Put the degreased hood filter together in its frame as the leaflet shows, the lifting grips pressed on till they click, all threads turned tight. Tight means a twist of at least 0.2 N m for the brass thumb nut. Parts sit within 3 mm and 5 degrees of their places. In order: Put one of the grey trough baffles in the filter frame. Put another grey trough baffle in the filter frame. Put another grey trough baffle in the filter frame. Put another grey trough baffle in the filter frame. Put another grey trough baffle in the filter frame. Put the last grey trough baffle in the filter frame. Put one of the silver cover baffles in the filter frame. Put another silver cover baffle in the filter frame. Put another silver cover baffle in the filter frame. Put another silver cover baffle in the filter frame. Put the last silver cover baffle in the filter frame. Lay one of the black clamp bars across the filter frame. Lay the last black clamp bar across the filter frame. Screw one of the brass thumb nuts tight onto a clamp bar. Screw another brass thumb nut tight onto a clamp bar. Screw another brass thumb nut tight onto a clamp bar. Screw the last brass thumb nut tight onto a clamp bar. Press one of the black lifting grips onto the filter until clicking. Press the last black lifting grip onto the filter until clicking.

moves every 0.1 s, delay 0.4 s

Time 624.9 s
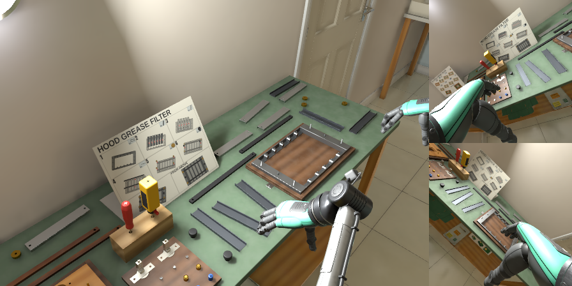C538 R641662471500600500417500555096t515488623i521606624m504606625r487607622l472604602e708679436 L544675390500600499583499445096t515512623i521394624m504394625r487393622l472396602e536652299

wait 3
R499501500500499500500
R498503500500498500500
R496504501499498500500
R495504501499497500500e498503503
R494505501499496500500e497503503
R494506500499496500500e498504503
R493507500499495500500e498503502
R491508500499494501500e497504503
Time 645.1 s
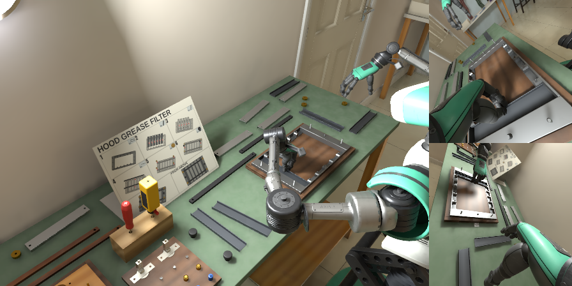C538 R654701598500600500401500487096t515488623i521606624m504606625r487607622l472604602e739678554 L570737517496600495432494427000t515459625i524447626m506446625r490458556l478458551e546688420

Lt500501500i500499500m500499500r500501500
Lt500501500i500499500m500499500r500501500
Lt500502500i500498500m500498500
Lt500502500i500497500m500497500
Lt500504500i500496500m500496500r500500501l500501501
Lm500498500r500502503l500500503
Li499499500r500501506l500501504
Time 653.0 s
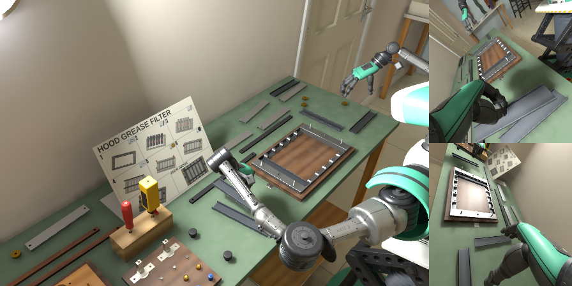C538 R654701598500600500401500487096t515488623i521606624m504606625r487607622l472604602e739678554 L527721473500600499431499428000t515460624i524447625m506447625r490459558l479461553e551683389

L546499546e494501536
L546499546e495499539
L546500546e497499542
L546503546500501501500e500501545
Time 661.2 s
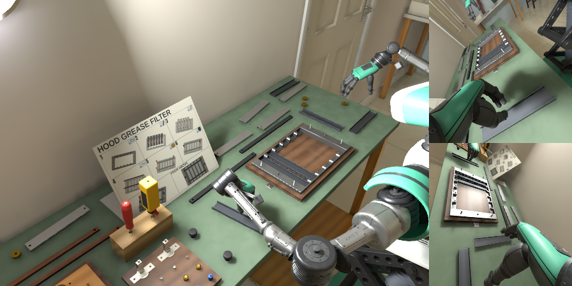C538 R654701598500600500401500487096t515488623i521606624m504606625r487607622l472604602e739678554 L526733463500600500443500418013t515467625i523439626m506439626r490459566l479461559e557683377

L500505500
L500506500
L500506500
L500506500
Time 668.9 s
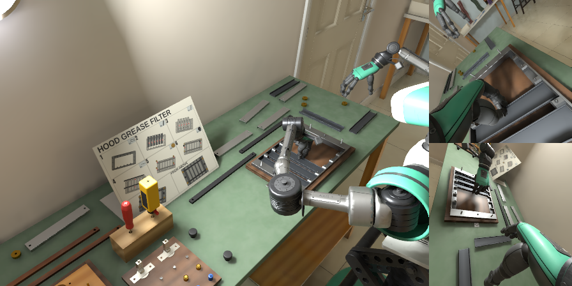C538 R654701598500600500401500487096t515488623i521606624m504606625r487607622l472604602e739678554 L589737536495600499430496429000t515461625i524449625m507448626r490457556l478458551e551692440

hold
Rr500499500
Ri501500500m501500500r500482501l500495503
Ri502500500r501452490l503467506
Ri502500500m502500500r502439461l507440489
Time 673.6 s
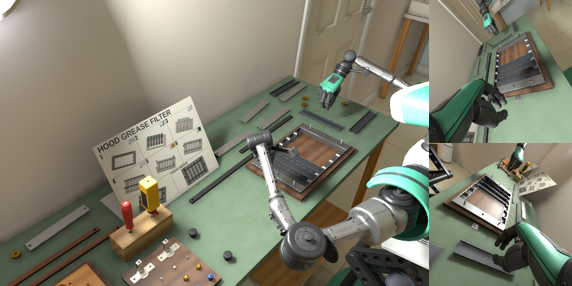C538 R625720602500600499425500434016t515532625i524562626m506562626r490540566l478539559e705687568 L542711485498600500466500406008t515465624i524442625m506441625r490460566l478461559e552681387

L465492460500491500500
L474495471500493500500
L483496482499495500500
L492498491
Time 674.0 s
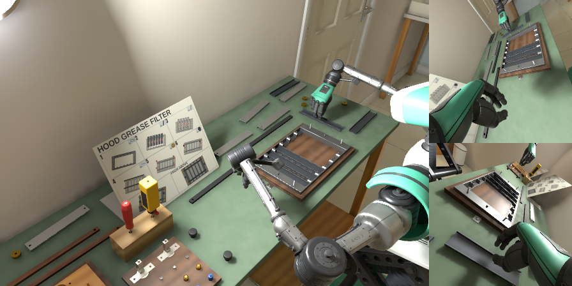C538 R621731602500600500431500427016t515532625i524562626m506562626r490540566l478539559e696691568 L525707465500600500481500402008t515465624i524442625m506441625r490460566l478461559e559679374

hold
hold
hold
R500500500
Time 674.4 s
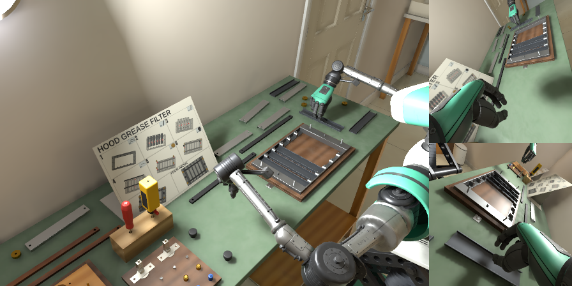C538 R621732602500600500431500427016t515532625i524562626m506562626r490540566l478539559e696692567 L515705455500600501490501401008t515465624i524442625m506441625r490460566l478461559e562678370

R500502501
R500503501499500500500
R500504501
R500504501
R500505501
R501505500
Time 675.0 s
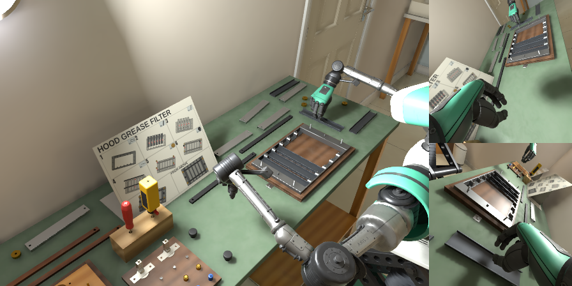C538 R621732602500600500431500428016t515532625i524562626m506562626r490540566l478539559e696692567 L515705454500600500490500400008t515465624i524442625m506441625r490460566l478461559e562678370

R501505500
R500505500
R500505500
R500505500
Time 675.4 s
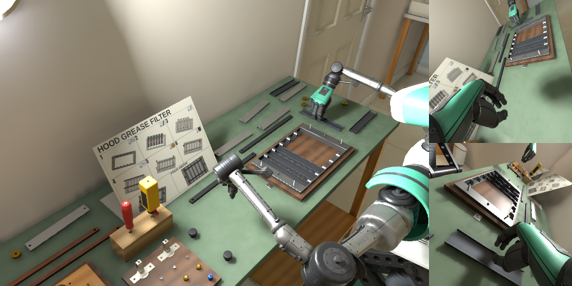C538 R620734603500600499431499428016t515532625i524562626m506562626r490540566l478539559e695693567 L515705454500600500490500400008t515465624i524442625m506441625r490460566l478461559e562678370

R501505500
R500505499
R500505499
R500500500
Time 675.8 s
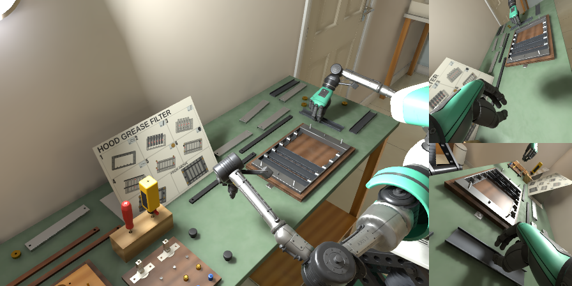C538 R620736603500600499431499428016t515532625i524562626m506562626r490540566l478539559e695693567 L515705454500600500490500400008t515465624i524442625m506441625r490460566l478461559e562678370

hold
hold
hold
hold
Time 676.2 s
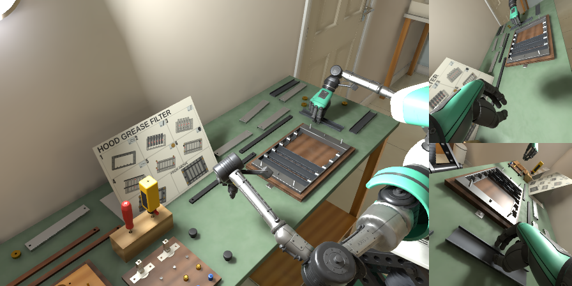C538 R620738603500600500431500428016t515531625i524562626m506562626r490540566l478539559e695694567 L515705454500600500490500400008t515465624i524442625m506441625r490460566l478461559e562678370

hold
Rt499503500i500497500m500498500
Rt499506500i500494500m500495500
R500500500500499500500t500507500i500493500m500494500
Rt500507499i500493499m500494499
Rt500507499i500494499m500494499
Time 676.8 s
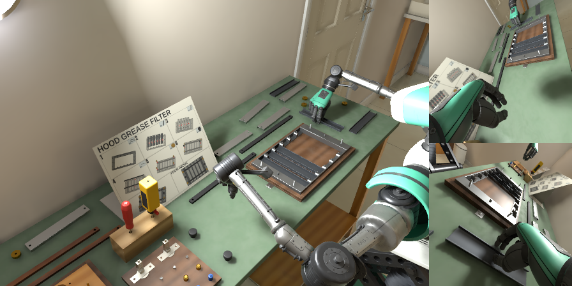C538 R620738603500600500431500428015t515532625i524562626m506562626r490540566l478539559e695694567 L515705454500600500490500400008t515465624i524442625m506441625r490460566l478461559e562678370

Ri500498500m500495500
Rt500503499i499497499m500500499
R500495500t501508497i498495498m500498498r500501498l501501498
R500488500t501509497r500500497
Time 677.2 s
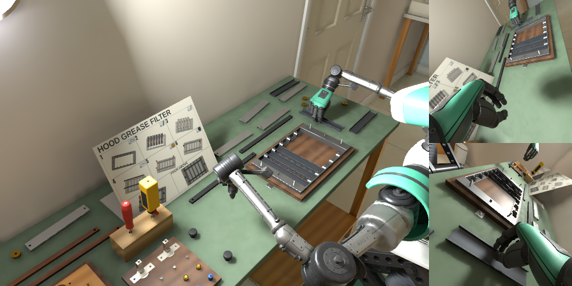C538 R620738603500600500432500427001t515539625i524554626m506555625r490540566l478539559e695694567 L515705454500600500490500400008t515465624i524442625m506441625r490460566l478461559e562678370

R499475496t501510497i499494498m500496499r500500497l501501497
R497464490i499495498r500500497
R493462475501500499500m499495498r500500497l500500498
R489469459r500500497l500500498
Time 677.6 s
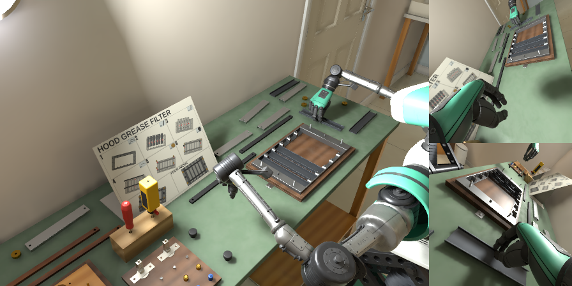C538 R620737603500600499432500427000t515540624i524553626m506554625r490540565l479539558e695694567 L515705454500600500490500400008t515465624i524442625m506441625r490460566l478461559e562678370

R485480447e516497500
R484490442500500500500m500496498r500501497l500501498
R483497440
R483502440500500499500r500501498l500501498
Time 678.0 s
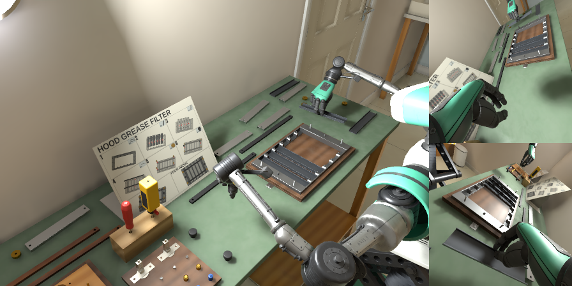C538 R619724596501600501432501427000t515540625i524552625m506554625r490540561l479540555e697691568 L515705454500600500490500400008t515465624i524442625m506441625r490460566l478461559e562678370

R485506445
R488511453r500501498l500501498
R492514470
R497515486500500500500
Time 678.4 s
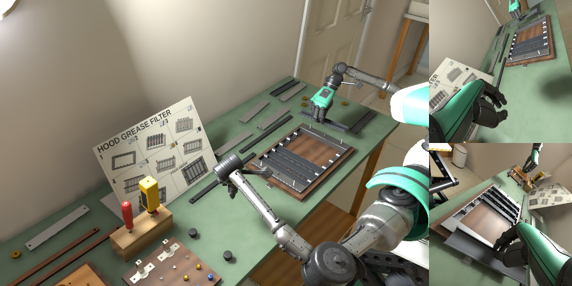C538 R613720573502600502432503427000t515540625i524552625m506553625r490541558l478541553e702691567 L515705454500600500490500400008t515465624i524442625m506441625r490460566l478461559e562678370

R500511497r500502500
R500504500
hold
hold
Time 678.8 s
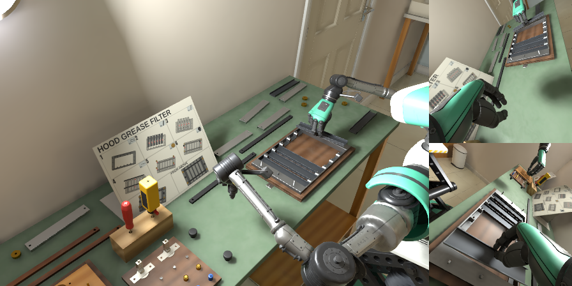C538 R608725557503600503432504427000t515540625i524552625m506553625r490542556l478542551e702693567 L515705454500600500490500400008t515465624i524442625m506441625r490460566l478461559e562678370

hold
R500502501500502501500
R501504501501504500500
R501505500503505499500e505496500
R501503499505504499500
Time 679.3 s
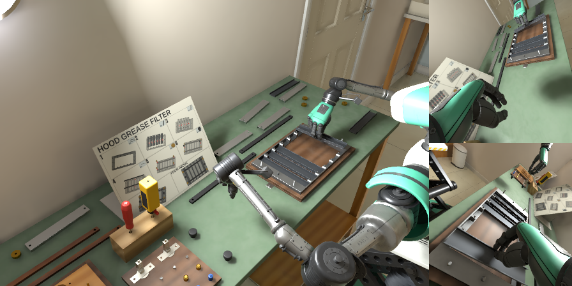C538 R608727557503600503432504427000t515540625i524552625m506553625r490543556l478542551e702694567 L515705454500600500490500400008t515465624i524442625m506441625r490460566l478461559e562678370

R500501500504503500500
R500500499502501500500
R500500500
hold
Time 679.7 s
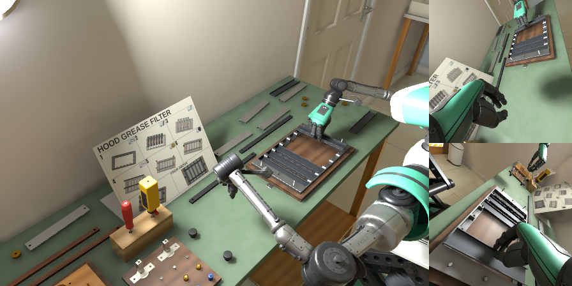C538 R608728557503600504428505430000t515540625i524552625m506553625r490544556l478542551e703694567 L515705454500600500490500400008t515465624i524442625m506441625r490460566l478461559e562678370

hold
hold
R500500500500500499500
R501501500
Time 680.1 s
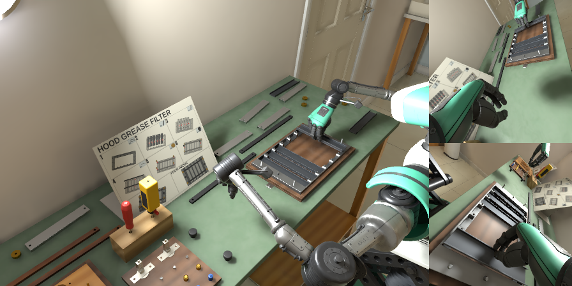C538 R608729557504600508427508432000t515540625i524552625m506553625r490544556l478542551e704693567 L515705454500600500490500400008t515465624i524442625m506441625r490460566l478461559e562678370

R501503500
R501505500
R500506500t502510497i499496499
R500506500
R500506500
R500506500
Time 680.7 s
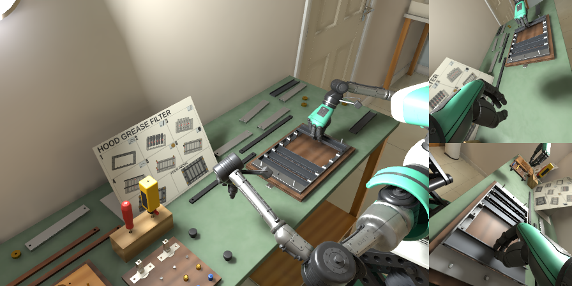C538 R609729557505600508427509432000t515540625i524552625m506553625r490544556l478542551e704693567 L515705454500600500490500400008t515465624i524442625m506441625r490460566l478461559e562678370

R500505500
R500505500
R501505500
R501505500
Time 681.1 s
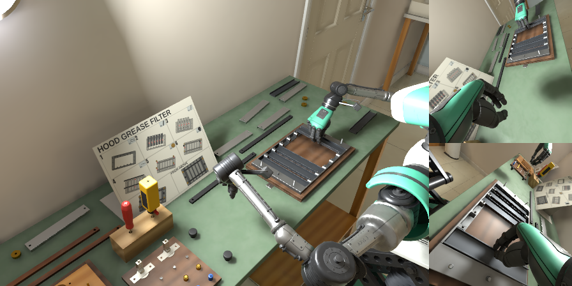C538 R608732557505600508427509432000t515540625i524553626m506554625r490544556l478542551e704694566 L515705454500600500490500400008t515465624i524442625m506441625r490460566l478461559e562678370

R500504499
R500504499
R500504500
R500499500
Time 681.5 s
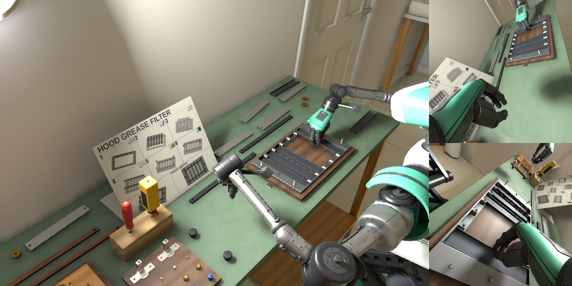C538 R609734557505600508427509432000t515540625i524553626m506554625r490544556l478542551e704695566 L515705454500600500490500400008t515465624i524442625m506441625r490460566l478461559e562678370

hold
hold
hold
hold
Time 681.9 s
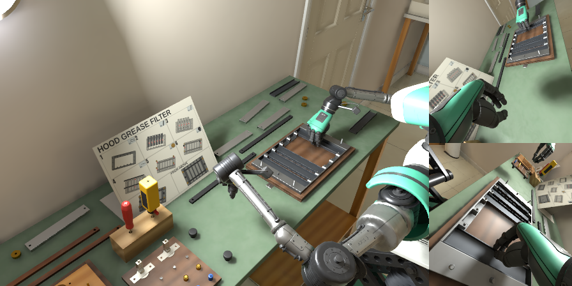C538 R608735557504600508427509432000t515540625i524552626m506553625r490544556l478542551e704696566 L515705454500600500490500400008t515465624i524442625m506441625r490460566l478461559e562678370

hold
Rt501507498i499497499m500497499
Rt500502500i500499500m500499500
Rt500499500i500501500m500501500
Rt500499500i500501500m500502500
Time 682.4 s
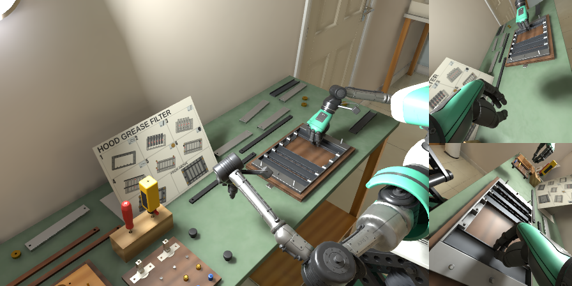C538 R608735557505600508427509432000t515540625i524553626m506554625r490544556l478542551e704696566 L515705454500600500490500400008t515465624i524442625m506441625r490460566l478461559e562678370

Rt500498500i500502500m500502500
Rt500498500i500503500m500503500
Rt500496500i500504500m500503500
Ri500504500m500502500r500498503l501498503
Rt500499500r500499503l500499503
Rt500500499i500501499r500498506l501498505
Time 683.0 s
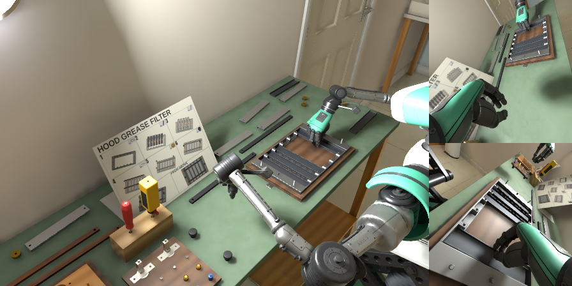C538 R608735557505600508427509432002t515538625i524554626m506556625r490544556l478542551e704696566 L515705454500600500490500400008t515465624i524442625m506441625r490460566l478461559e562678370

Rr500499504l500499503
hold
R501498500r500500502l500500502
R501491500
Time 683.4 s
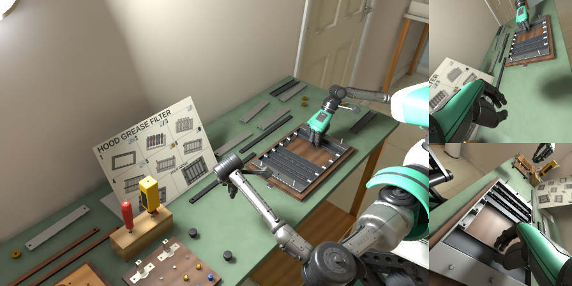C538 R608735557505600508427509432009t515534625i524559626m506558625r490542559l478541553e704696566 L515705454500600500490500400008t515465624i524442625m506441625r490460566l478461559e562678370

R502482502500502500500r500500502
R508471508499506501500r500500502l500500502
R519466516499513501500
R535471527499524501500r500499501l501500501
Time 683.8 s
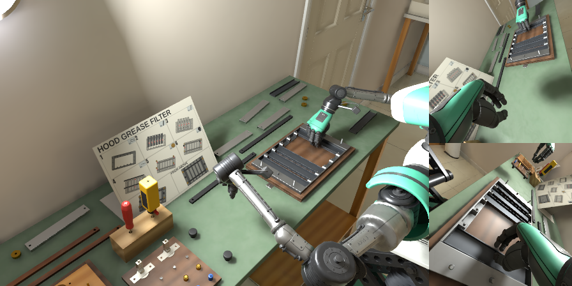C538 R608735557505600508427509432009t515535624i524559625m506558625r490541563l478540557e704696566 L515705454500600500490500400008t515465624i524442625m506441625r490460566l478461559e562678370

R546481536499532501500
R552491541498535501500
R552496541498535501500
R551499541499535501500
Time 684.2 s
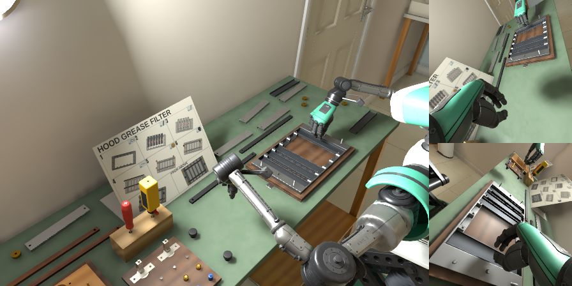C538 R612725560504600507421507439009t515535624i524559625m506558625r490541565l478539559e708692566 L515705454500600500490500400008t515465624i524442625m506441625r490460566l478461559e562678370

R551500540500535501500
R551499540500535502500
R552500540500535502500e533479469
R552503540500535502500
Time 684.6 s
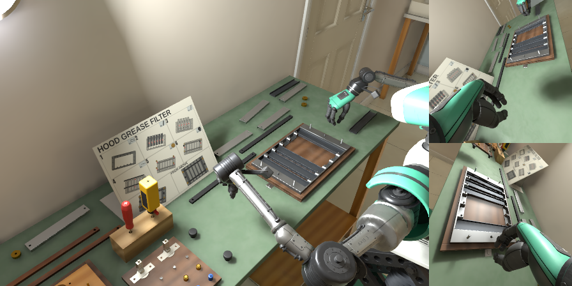C538 R631720575504600502402505481009t515535624i524559625m506558625r490540566l479540559e732684559 L515705454500600500490500400008t515465624i524442625m506441625r490460566l478461559e562678370

R549509538501534501500
R541520531501528501500
R529526522501520501500
R515525511501510500500
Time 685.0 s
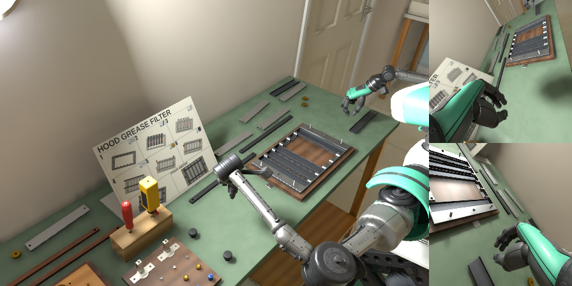C538 R652720592502600500405502530009t515535624i524559625m506558625r490540566l479540559e748674547 L515705454500600500490500400008t515465624i524442625m506441625r490460566l478461559e562678370

R505518504
R500509500
hold
R500500499500500500500
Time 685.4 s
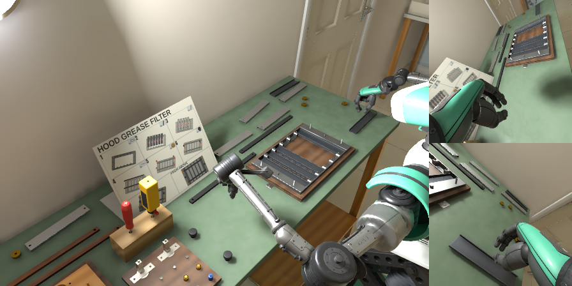C538 R668727605499600500424500565009t515535624i524559625m506558625r490540566l479540559e754669539 L515705454500600500490500400008t515465624i524442625m506441625r490460566l478461559e562678370

hold
Rt500498500i500501500m500502500
R500501500t500497500i500503500m500504500
R499503500
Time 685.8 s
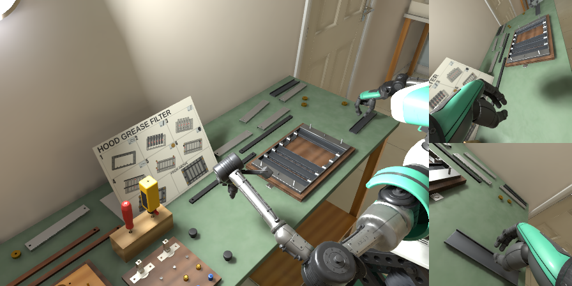C538 R669732606500600500426500567009t515535624i524559625m506558625r490540566l479540559e754669539 L515705454500600500490500400008t515465624i524442625m506441625r490460566l478461559e562678370

R499504500
R499504500500501500500
R499504500
R499505499
R500505500
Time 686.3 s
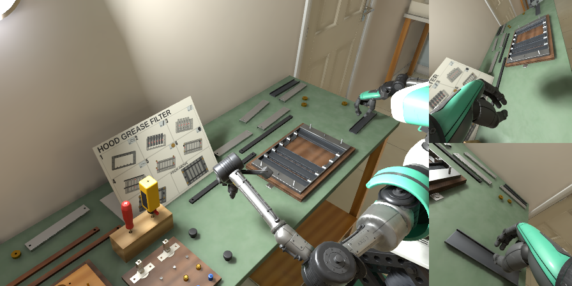C538 R669732606500600500426500567015t515532624i524561625m506562625r490540566l479540559e754669539 L515705454500600500490500400008t515465624i524442625m506441625r490460566l478461559e562678370

R500505500
R500506500
R500506500
R500506500
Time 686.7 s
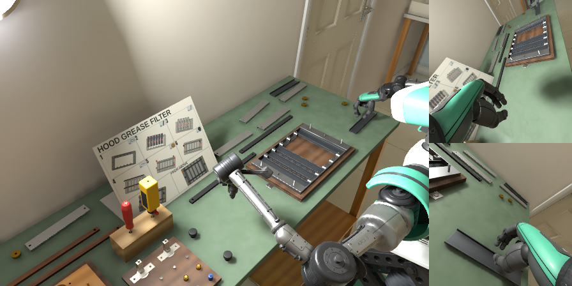C538 R669734606500600500427500568015t515532624i524562625m506562625r490540566l479540559e753669540 L515705454500600500490500400008t515465624i524442625m506441625r490460566l478461559e562678370

R500505500
R500506499
R501506500
R500500500
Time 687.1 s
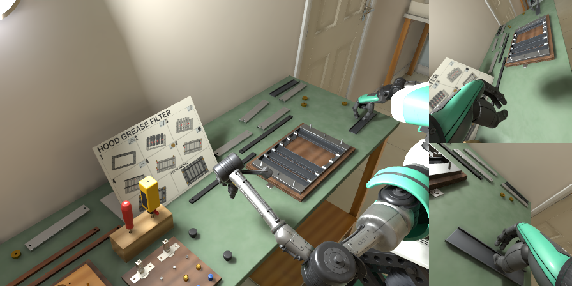C538 R669737606500600500427500568015t515532624i524562625m506562625r490540566l479540559e753670540 L515705454500600500490500400008t515465624i524442625m506441625r490460566l478461559e562678370

hold
Rt501498501
hold
hold
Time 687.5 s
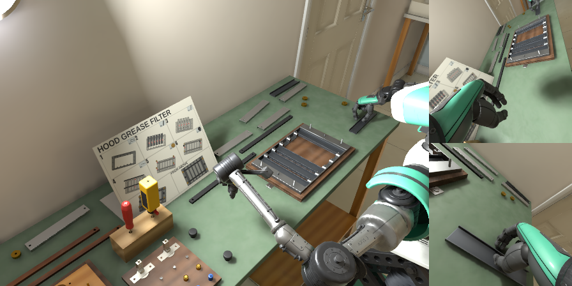C538 R669738606500600500427500568015t515532624i524562625m506562625r490540566l479540559e753670541 L515705454500600500490500400008t515465624i524442625m506441625r490460566l478461559e562678370

hold
R501500500t500501500m500499500
Rt500505500i499496500m500495500
Rt500505500m500495500
Rt500505500i500496500m500494500
Rt500505500i500496500m500494500
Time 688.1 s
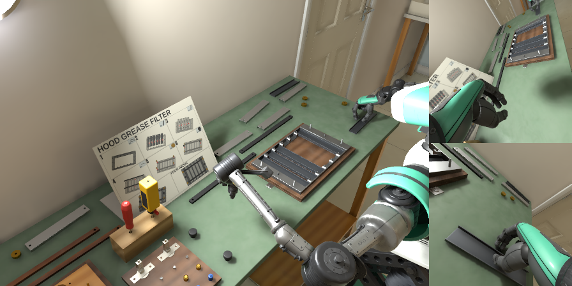C538 R668738606500600500427500568016t515532624i524562625m506562625r490540566l479540559e753670541 L515705454500600500490500400008t515465624i524442625m506441625r490460566l478461559e562678370

Rt500505500i500496501m500494500
Rt500506499i500496500m500498499
Rt500503500i500496500m500498499
Rt500506498i500498499m500496498
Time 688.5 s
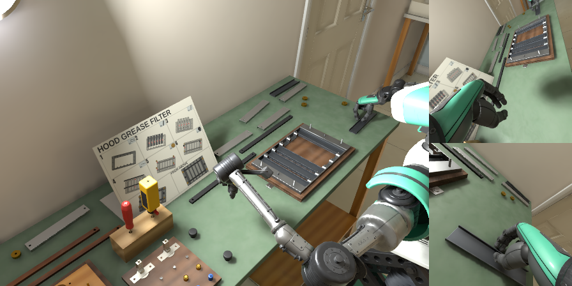C538 R669738606500600500427500568007t515536625i524558625m506557626r490540566l479540559e753670541 L515705454500600500490500400008t515465624i524442625m506441625r490460566l478461559e562678370

R500496500t501510496i499497498m499494497r500500497l500500498
R500490500t501510496i499496498m499494497
R497476498500498500500t501510496m499493497r500500497l500500497
R492463494500495499500i499495498m500494498r500500497
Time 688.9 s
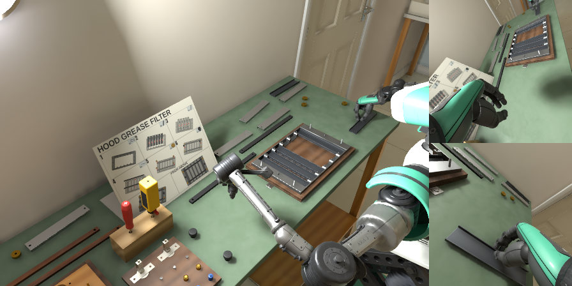C538 R669738606500600500427500568000t515540625i524554626m507554626r490540566l479540559e753670541 L515705454500600500490500400008t515465624i524442625m506441625r490460566l478461559e562678370

R481460485500488499500l501501498
R468468474499480500500r500500497l501501498
R459481467499475500500
R457491466499473499500i499496499r500500497l500500498
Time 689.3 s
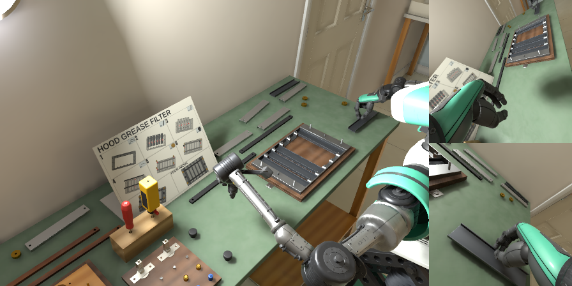C538 R668734606500600500426500567000t515540624i524554625m506553625r491540563l479540557e753669540 L515705455500600500490500400008t515465624i524442625m506441625r490460566l478461559e562678370

R457498465499473499500
R457499465500473500500r499501498l500500498
R457499464500473500500
R457499464500473500500
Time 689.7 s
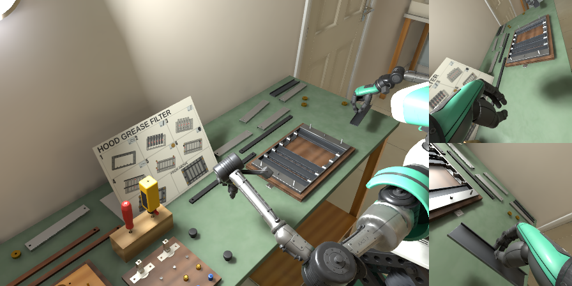C538 R658721596501600500412501548000t515540624i524553625m507552626r491540560l479541554e751671543 L515705454500600500490500400008t515465624i524442625m506441625r490460566l478461559e562678370

R457500465499473500500r500501499l500501499
R457500465499473500500e458520524
R458500465500473500500
R458500464500473500500r500502499
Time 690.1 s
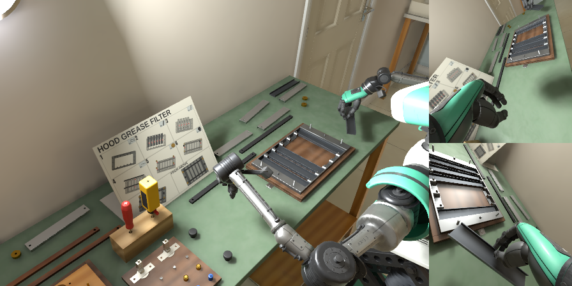C538 R641720582502600501401502511000t515540624i524554625m507552626r490541557l479541552e742678552 L515705454500600500490500400008t515465624i524442625m506441625r490460566l478461559e562678370

R458501464500473500500
R457501464500473500500
R460504467500475500500
R465508470500478500500e451508503
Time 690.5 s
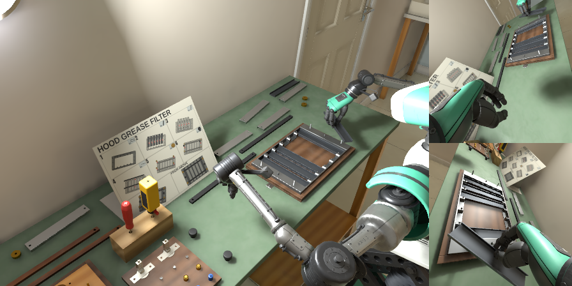C538 R623721568503600501404503473000t515540624i524554625m507552626r490541556l478542551e726687562 L515705455500600500490500400008t515465624i524442625m506441625r490460566l478461559e562678370

R475512478501484500500
R487513488501491500500
R497512496
hold
